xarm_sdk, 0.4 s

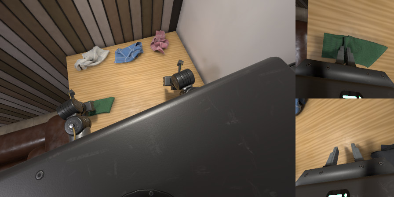R 392 -289 912, 45 -8 -89, -32 -94 -8, 40. L 454 190 853, 33 -9 -94, -18 -98 3, 7. Base. Head -24 68. Camera 102 -23 1572, 34 -15 -93, -41 -91 0
right.set_servo_cartesian([391.5, -288.5, 911.9, -174.9, -26.8, -21.0])
right.set_gripper_position(312)
left.set_servo_cartesian([453.8, 190.4, 852.7, 178.1, -19.9, -9.8])
left.set_gripper_position(52)
base.move(0.0, 0.0, 0.0)
head.move(-23.9, 67.9)

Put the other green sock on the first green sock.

right.set_servo_cartesian([391.6, -288.4, 911.8, -174.9, -26.8, -21.0])
left.set_servo_cartesian([453.9, 190.4, 852.6, 178.2, -19.9, -9.8])
left.set_gripper_position(91)
